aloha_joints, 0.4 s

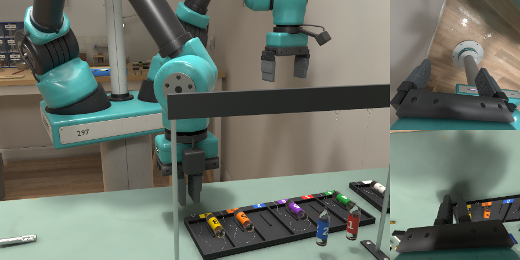R joints -15 53 106 -37 33 -121, 622 -85 38, -1 0 -100, 18 98 0, 13. L joints -2 15 139 -39 33 37, 420 299 182, 0 0 -100, 0 -100 0, 94. Camera 1114 -333 329, -84 45 -31, 47 88 -1
[-0.031, 0.262, 2.432, -0.689, 0.570, 0.639, 1.00, -0.270, 0.920, 1.849, -0.646, 0.571, -2.109, 0.14]

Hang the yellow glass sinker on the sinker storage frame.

[-0.031, 0.262, 2.432, -0.688, 0.570, 0.639, 1.00, -0.262, 0.942, 1.845, -0.683, 0.553, -2.079, 0.14]
